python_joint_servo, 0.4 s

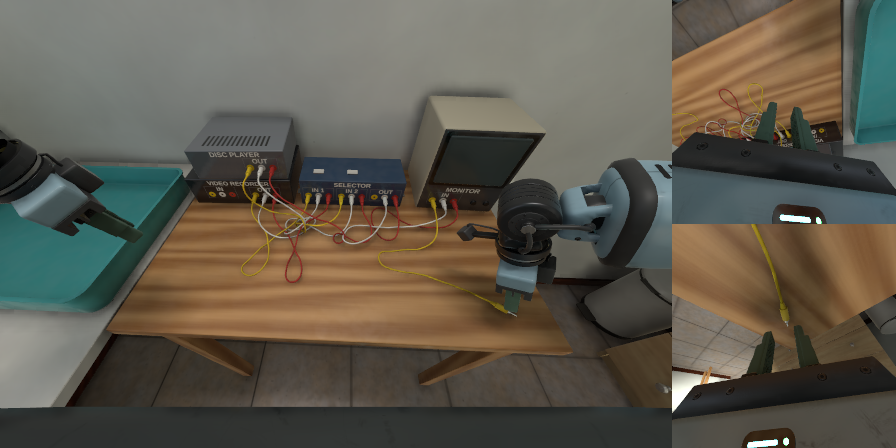R joints 138 56 -125 121 -87 92 6, 381 -343 60, -24 -32 -92, 82 -57 -1, 28. L joints 127 77 -81 124 98 -89 13, 431 336 204, 20 -15 -97, 57 82 0, 21. Torso joints 381. Base. Head 0 49. Camera 202 0 481, 66 0 -75, 0 -100 0
right.servo_j([2.416, 0.975, -2.190, 2.114, -1.519, 1.597, 0.108])
right.gripper.move(0.028)
left.servo_j([2.213, 1.349, -1.409, 2.171, 1.710, -1.550, 0.231])
left.gripper.move(0.021)
torso.move(0.381)
base.move(0.000, 0.000, 0.000)
head.move(0.000, 0.851)

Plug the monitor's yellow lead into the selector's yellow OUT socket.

right.servo_j([2.361, 0.968, -2.191, 2.082, -1.564, 1.567, 0.098])
left.servo_j([2.216, 1.348, -1.406, 2.170, 1.713, -1.553, 0.231])
torso.move(0.380)
